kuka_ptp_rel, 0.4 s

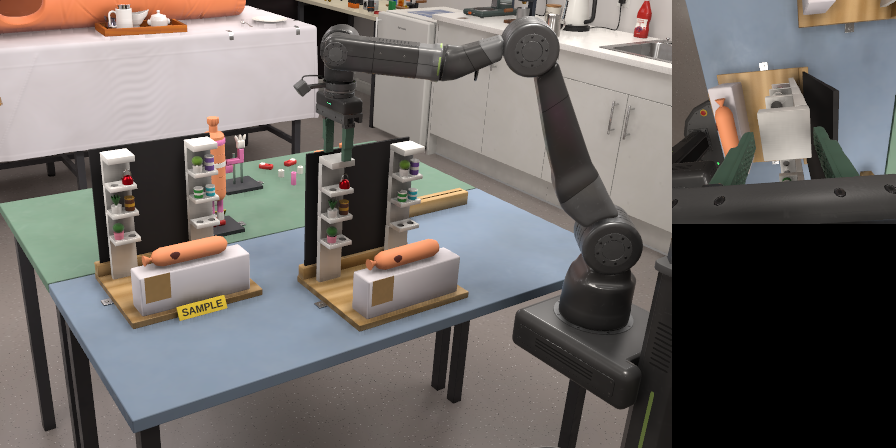R joints -50 35 51 0 93 -39, 475 397 1092, 0 0 -100, 100 -2 0, 60. Torso joints 383. Base. Camera -827 1280 1607, 76 -52 -40, -55 -83 3

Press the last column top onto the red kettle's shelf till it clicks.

PTP_REL {A1 -4.78, A2 -5.94, A3 3.70, A4 -0.01, A5 2.21, A6 4.78}
